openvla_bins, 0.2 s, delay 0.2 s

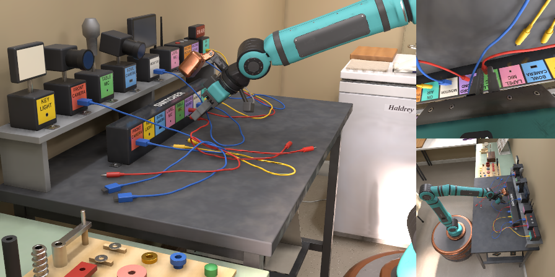R -29 -65 1467, -64 60 48, -37 30 -88, 11. Camera 463, 1 -95 -32

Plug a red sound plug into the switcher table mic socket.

124 127 129 125 129 125 0
